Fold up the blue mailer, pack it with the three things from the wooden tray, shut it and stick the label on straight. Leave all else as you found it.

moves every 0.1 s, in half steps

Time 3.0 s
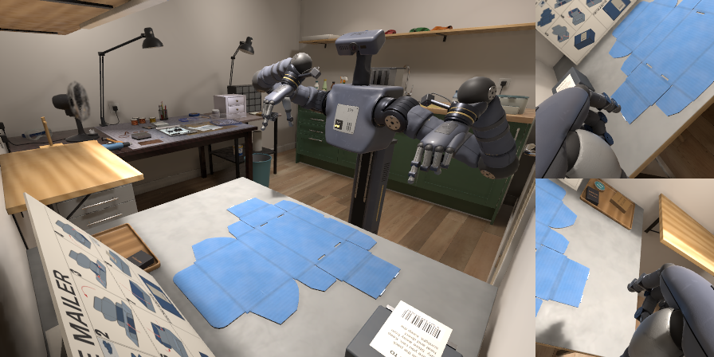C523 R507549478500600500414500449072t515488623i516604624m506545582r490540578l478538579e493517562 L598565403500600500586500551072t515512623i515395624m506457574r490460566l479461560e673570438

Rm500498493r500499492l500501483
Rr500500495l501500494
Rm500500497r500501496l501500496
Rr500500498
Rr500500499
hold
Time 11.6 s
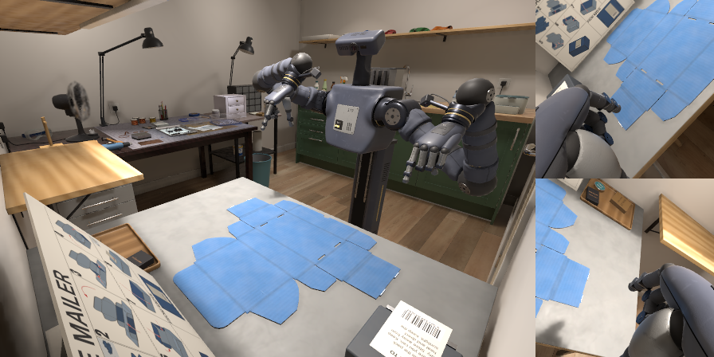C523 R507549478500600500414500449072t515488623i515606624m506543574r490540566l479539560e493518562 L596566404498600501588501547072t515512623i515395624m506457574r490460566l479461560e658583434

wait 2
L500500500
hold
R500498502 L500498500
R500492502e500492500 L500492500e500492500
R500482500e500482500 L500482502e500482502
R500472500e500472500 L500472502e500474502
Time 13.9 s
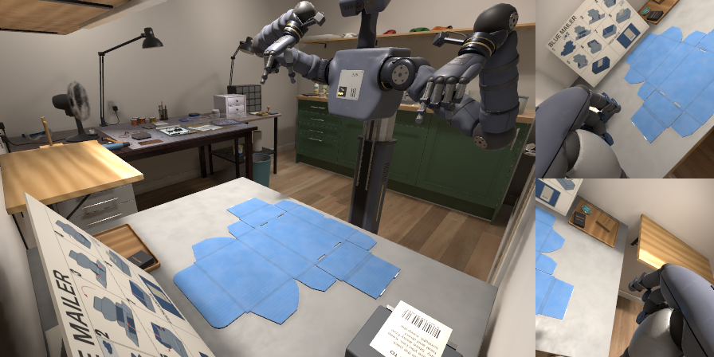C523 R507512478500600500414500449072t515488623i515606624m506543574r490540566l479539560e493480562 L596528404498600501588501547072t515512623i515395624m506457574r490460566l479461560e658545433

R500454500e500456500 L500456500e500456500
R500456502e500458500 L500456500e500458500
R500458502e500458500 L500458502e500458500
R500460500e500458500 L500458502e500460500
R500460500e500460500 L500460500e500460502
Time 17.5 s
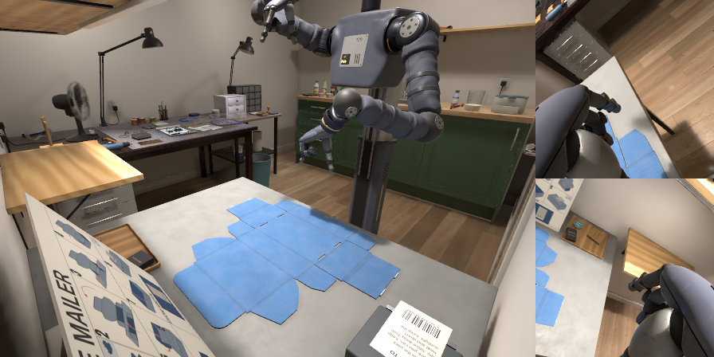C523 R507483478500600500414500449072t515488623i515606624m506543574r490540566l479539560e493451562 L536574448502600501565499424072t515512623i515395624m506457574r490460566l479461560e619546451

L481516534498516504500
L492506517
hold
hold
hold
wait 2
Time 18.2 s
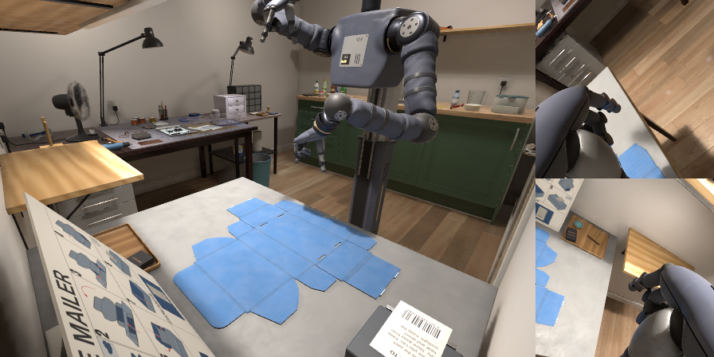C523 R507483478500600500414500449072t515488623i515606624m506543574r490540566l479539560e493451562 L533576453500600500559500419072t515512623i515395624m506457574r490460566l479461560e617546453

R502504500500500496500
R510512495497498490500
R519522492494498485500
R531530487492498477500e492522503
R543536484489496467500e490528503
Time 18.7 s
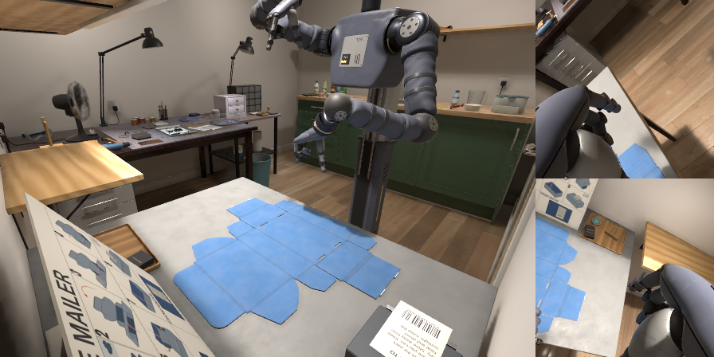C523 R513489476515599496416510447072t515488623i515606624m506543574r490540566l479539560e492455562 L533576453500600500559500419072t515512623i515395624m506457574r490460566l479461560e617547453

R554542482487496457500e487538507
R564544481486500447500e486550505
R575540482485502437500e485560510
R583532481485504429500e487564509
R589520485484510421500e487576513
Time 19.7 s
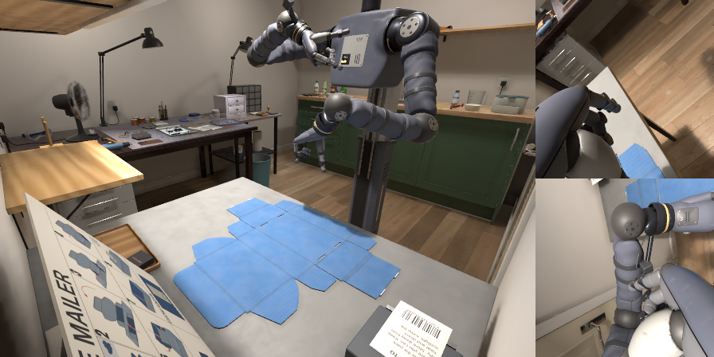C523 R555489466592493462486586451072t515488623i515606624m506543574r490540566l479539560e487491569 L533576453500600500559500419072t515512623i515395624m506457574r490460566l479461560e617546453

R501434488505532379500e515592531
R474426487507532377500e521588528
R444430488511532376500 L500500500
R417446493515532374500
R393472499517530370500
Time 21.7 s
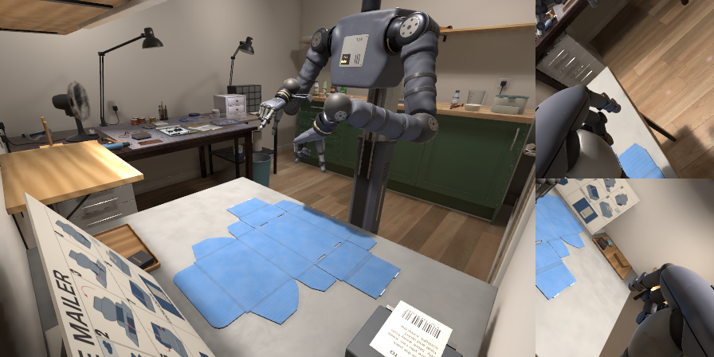C523 R500561504470594481454468417072t515488623i515606624m506543574r490540566l479539560e530551608 L533576453500600500559500419072t515512623i515395624m506457574r490460566l479461560e617547453

R540560552514522458500e526508517
R535546543513518467500
R528534533511512475500
R523524524508508481500
R514514515505506489500
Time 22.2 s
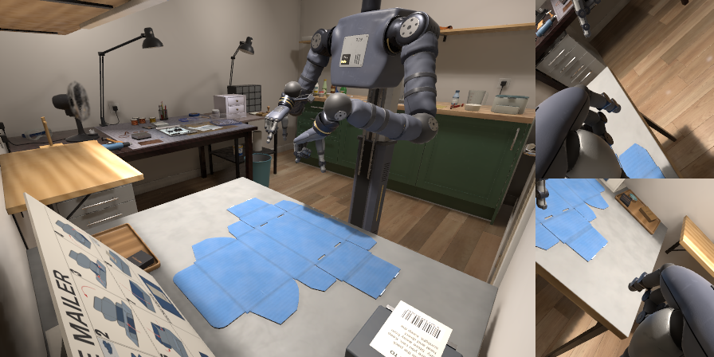C523 R509571514494600492438490422072t515488623i515606624m506543574r490540566l479539560e536553612 L533576453500600500559500419072t515512623i515395624m506457574r490460566l479461560e617547453

hold
R500500502
hold
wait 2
L500500500500502500500 B501500503
B503500510
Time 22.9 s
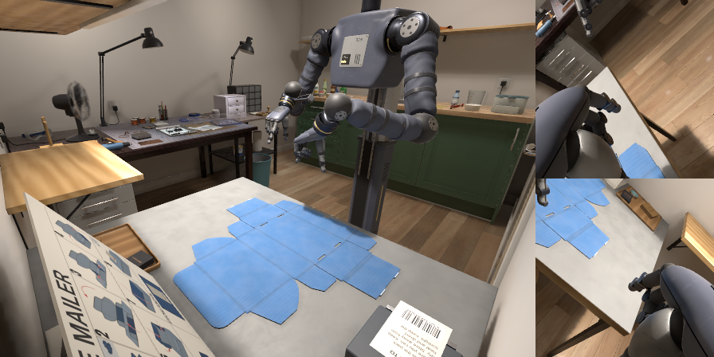C523 R509572514494600493438491422072t515488623i515606624m506543574r490540566l479539560e536553612 L533576452500600500559500419072t515512623i515395624m506457574r490460566l479461560e617547452

B506500522
B509500534
B513501545
B516501554
R500500496 L502500498 B518501562
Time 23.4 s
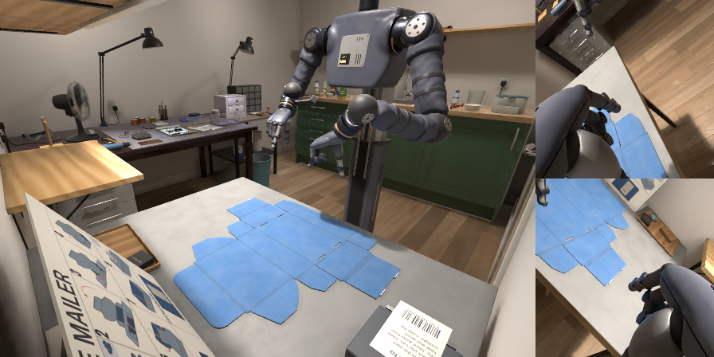C523 R511572495495600492451491413072t515488623i515606624m506543574r490540566l479539560e525553598 L545576438500600500571500429072t515512623i515395624m506457574r490460566l479461560e626546451

L502500498500498500500 B520501568
B522501574
R502500500 B523502577
B523502579
B523502577
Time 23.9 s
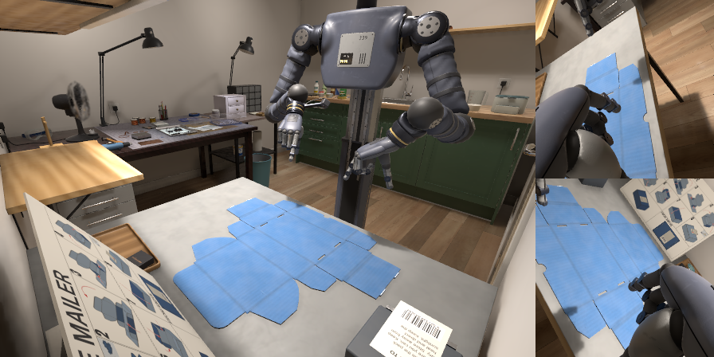C523 R523572462498600491477491403072t515488623i515606624m506543574r490540566l479539560e507553566 L571576417500600500588500453072t515512623i515395624m506457574r490460566l479461560e645547453

B522502574
B520502570
B519501563
B517501555
B514501547
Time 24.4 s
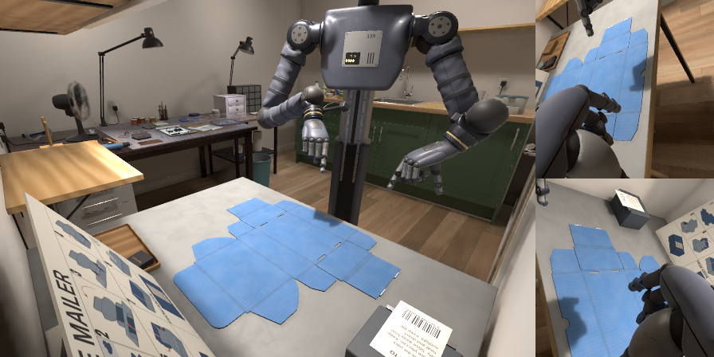C523 R539572438500600491501491400072t515488623i515606624m506543574r490540566l479539560e499553533 L597576406500600500597500476072t515512623i515395624m506457574r490460566l479461560e660547458

L498500502 B511501538
B507501526
R498498502 L498498502 B504500514
R496498504 L496498502500502500500 B502500501
B505500487
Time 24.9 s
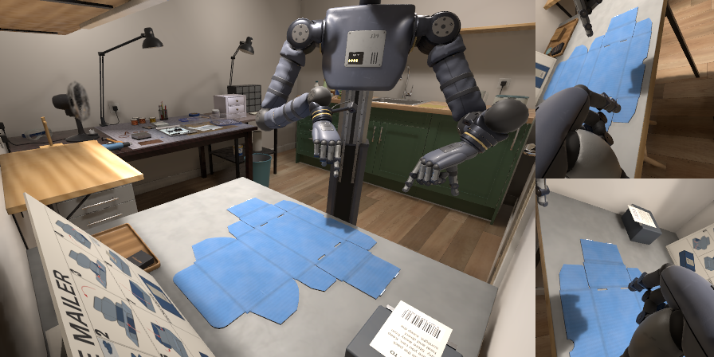C523 R544571432500600491507491401072t515488623i515606624m506543574r490540566l479539560e498553522 L603576404500600500598500481072t515512623i515395624m506457574r490460566l479461560e665547461

B511500471
B517500457
R495504494 L495502494 B522499444
B526499434
R496500500 L496500500 B528498428
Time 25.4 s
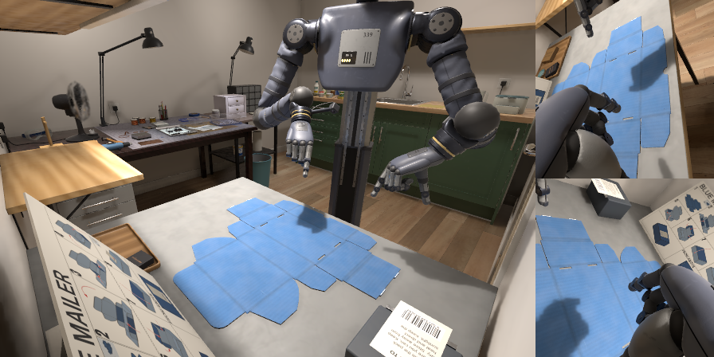C523 R522572432499600491489491401072t515488623i515606624m506543574r490540566l479539560e494553529 L576576393500600500593500463072t515512623i515395624m506457574r490460566l479461560e649547440

B529498425
L498500502 B530498425
R500500502 B529498428
B526498434
B522499444
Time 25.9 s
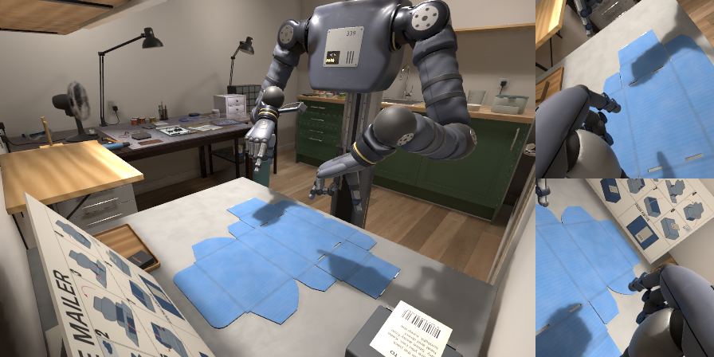C523 R493572439497600492463491407072t515488623i515606624m506543574r490540566l479539560e491553540 L534576387500600500580500440072t515512623i515395624m506457574r490460566l479461560e617547414

B517499457
B512499470
R504498500 L506498501 B506500485
L506498499
hold
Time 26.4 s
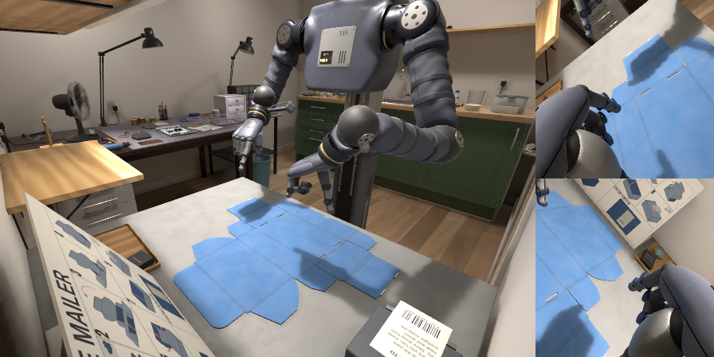C523 R485572443496600492456491410072t515488623i515606624m506543574r490540566l479539560e491553544 L523576388500600500575500434072t515512623i515395624m506457574r490460566l479461560e604546406

hold
R500500500 L500500500
hold
hold
hold
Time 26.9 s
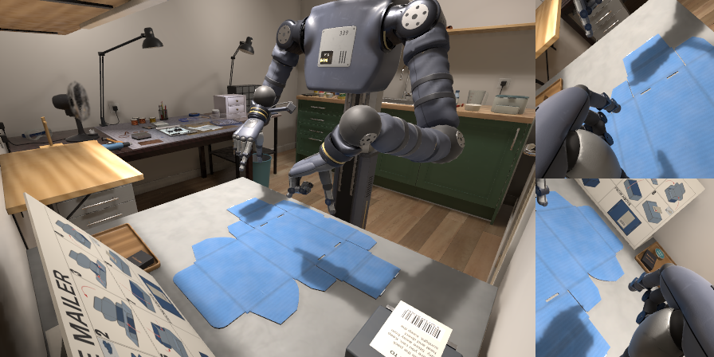C523 R486572442496600492457491410072t515488623i515606624m506543574r490540566l479539560e491553544 L523576388500600500575500434072t515512623i515395624m506457574r490460566l479461560e605546406

hold
hold
hold
hold
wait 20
R538524502t500508502i500492502 L500548500
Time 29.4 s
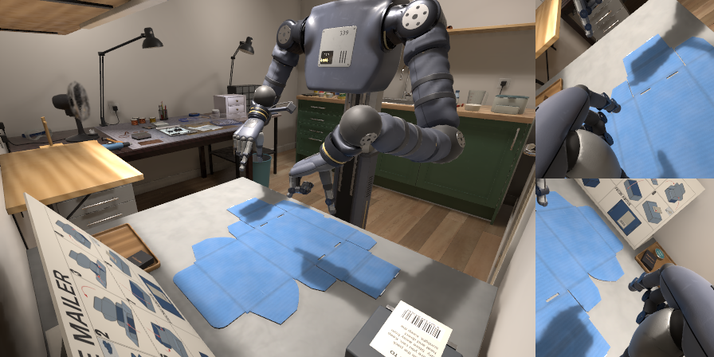C523 R486572442496600492457491410072t515488623i515606624m506543574r490540566l479539560e491553544 L523576388500600500575500434072t515512623i515395624m506457574r490460566l479461560e605546406

R575548502500502500500t500512502i500489502 L500596500
R593558502t500511501i500488501 L502616500
R593558502500502500500t500509498i500489494 L502608500
R591558503t500509493i500490490 L502590500
R589558503500502500500t500511487i501488483 L502566498
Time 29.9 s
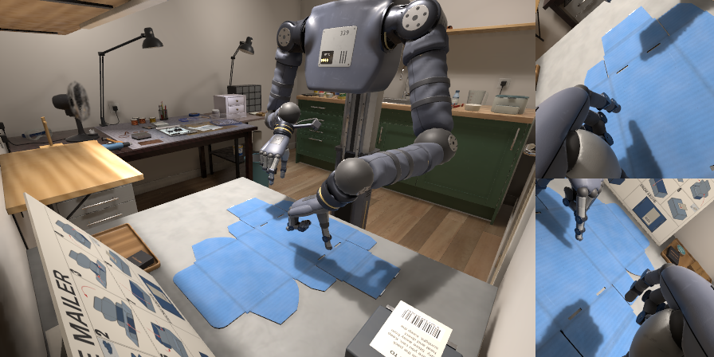C523 R508586443496600492455491411045t515505623i515585620m506543574r490540566l479539560e508557547 L523602388501600501575500434072t515512623i515395624m506457574r490460566l479461560e604550412

R591558505t501511484i501489487 L502548498
R591558505500502500500t501512488i501490493e559504506 L504536498
R591558503t501512494i501490499 L502520500
R583554501t501510498i501495500
R552534501t500502500i500496500 L502508500500498500500
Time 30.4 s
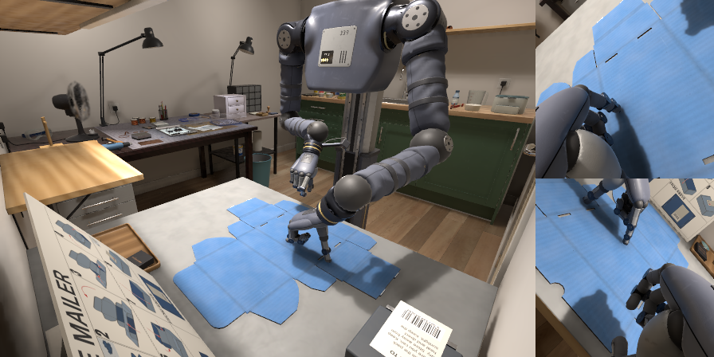C523 R532601444495600492454491412018t517524606i517569608m506543574r490540566l479539560e525558548 L524610387500600500575500434073t515513623i515394623m506457574r490460566l479461560e603550412

Rt500499500i500498500
Rt500499500
Rt500503500
Rt500502499i501497499 Lt500499500i500501500
R500500498t500507498i501492497m500500498r500501498l500501498
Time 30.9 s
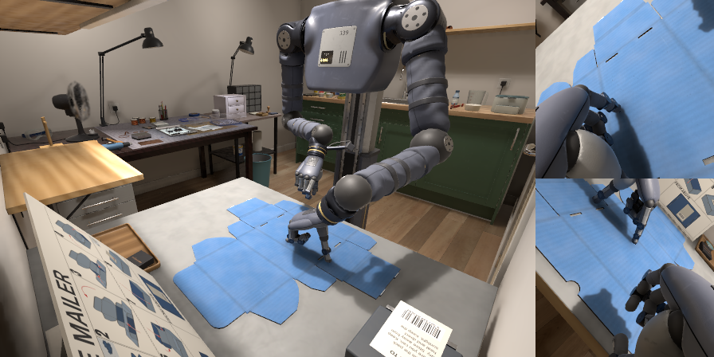C523 R534603445495600492454491412015t517525606i517567608m506543574r490540566l479539560e526558548 L524610387500600500576500435073t515513623i515394623m506457574r490460566l479461560e603550413

Rt500501499i500498499m500501500r500501500l500501500
Rt500500501i499503501m500500501 Lt501498501
R498500498r500500501l500499501
Li501502501
Li501504501
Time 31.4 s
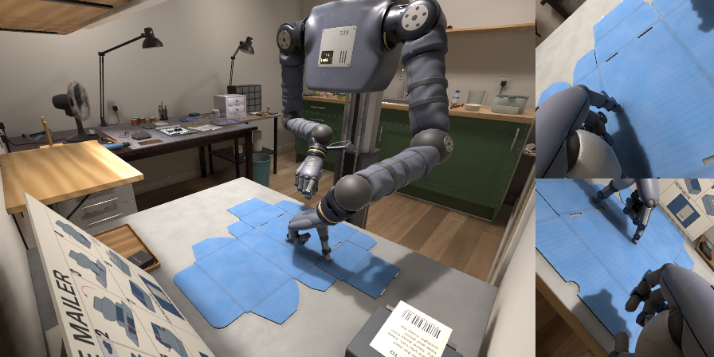C523 R534603444495600492454491412014t517527607i517567608m506543574r490540566l478539560e526558548 L524610387500600500576500435072t515513623i516394623m506457574r490460566l479461560e603550413

Li501505502
Li500507502
L502514500i500508503
L502520500i500509502
L502526500t500497501i499509502
L504530500t500496501i499509502
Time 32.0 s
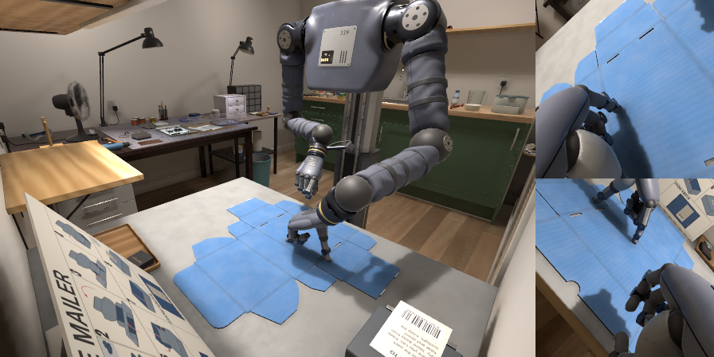C523 R535603445495600492454491412014t517527607i517567608m506543574r490540566l478539560e526558548 L523610388498600500576502435073t515515622i516396624m506457574r490460566l479461560e602550413

L504536500i499510502
R497502494 L504538498t500494502i499511503
hold
L506540497t500492503i499512503
hold
Lt499491503
Lt499490503
L506542497
Lt498489503i498512502
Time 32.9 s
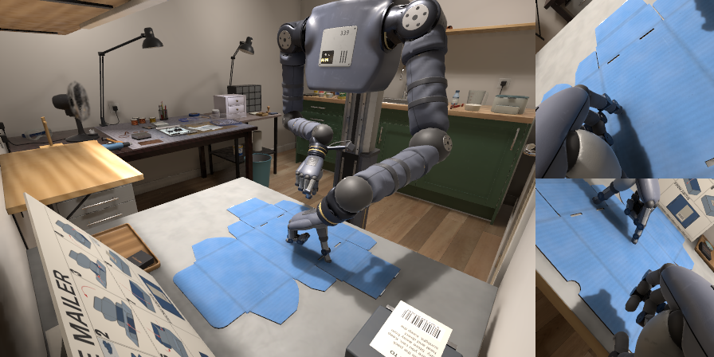C523 R535603445495600492454491412014t517527607i517567608m506543574r490540566l478539560e526558548 L523610388498600501576502435073t516515622i516397625m506457574r490460566l479461560e602550412

R501506488
R512522465500492498500 Lt498488503i498512502
R522534445500486498500 L506544497
R522538445500484500500 Lt499486504
R517536454500488500500
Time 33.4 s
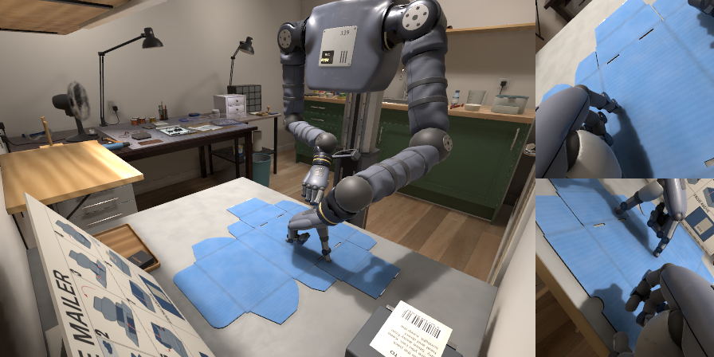C523 R540609436496600491463490408014t517527607i517567608m506543574r490540566l478539560e527559540 L523610388498600500576502435073t515515622i516397624m506457574r490460566l479461560e602550413

R505534471500494498500 Lt499485504
R494528485
R482516482e485502488 Lt498485504
R475506474 Lt498484504
R473504473 Lt499484504
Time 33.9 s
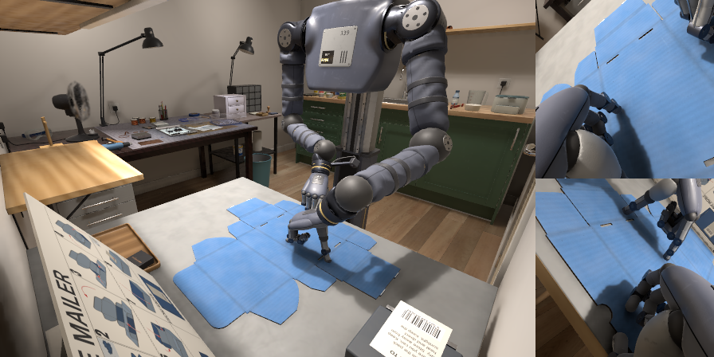C523 R539613432497600491464490407016t518525607i517567608m506543574r490540566l478539560e525560535 L523610388498600500576502435073t515514622i515396624m506457574r490460566l479461560e602550412

R471500471 Lt499484504
R473492473t498504498
R480480478 Lt501484504
R482468478t497507496
R479462476t497508495 Lt501484504i504512503
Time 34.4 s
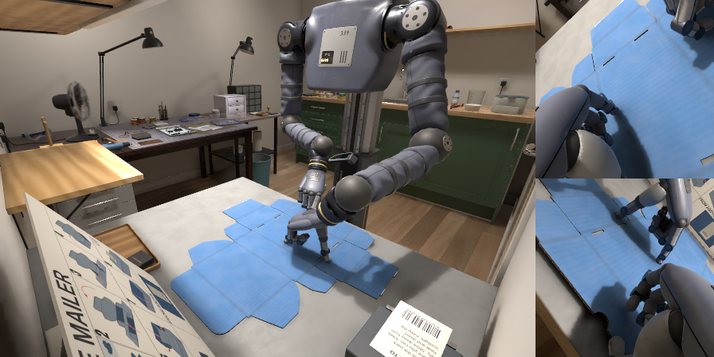C523 R536609430497600491464491407019t518521609i517567608m506543574r490540566l478539560e523560534 L523610387498600499576501435073t514514622i511396623m506457574r490460566l479461560e602550413

R475462470t497509494
R477468472t497511494 L508544503i505513504
R497484490t499507496 L508546503t502485504i506513504
R522498518t501499501 Lt501485504i506513504
R531502529t501496503 Li506513504
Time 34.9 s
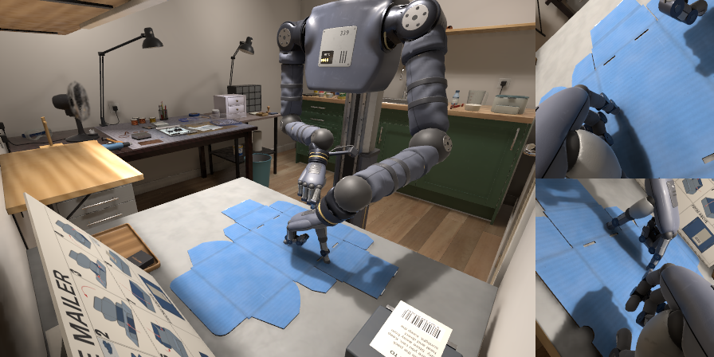C523 R536603430497600491464490407011t517529605i517567608m506543574r490540566l478539560e523560533 L522610386498600499577501436072t516514623i512396624m506457574r490460566l479461560e602550412

R527502523e510500523 L511544507i506513504
R513504511 Lt500486504i507513504
hold
Li507513504
hold
Lt499485504i507513504
R497502494 Li508512503
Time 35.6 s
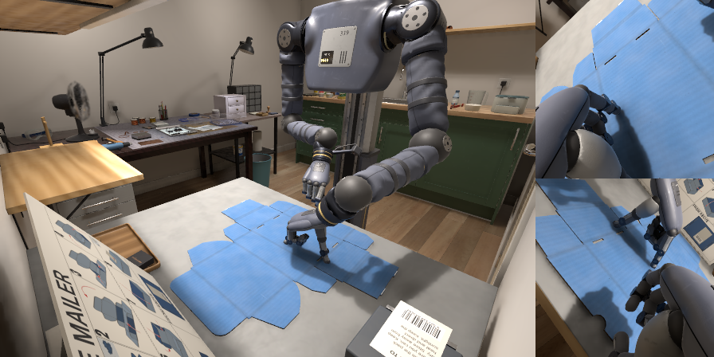C523 R539603433497600491464490407014t517527607i517567608m506543574r490540566l478539560e525560537 L522610386497600499577501436072t516514622i514396624m506457574r490460566l479461560e602550413

R497504492
R495504492 Lt499484504
Lt498484504
Li507513504
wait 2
Lt498483504i508513504
hold
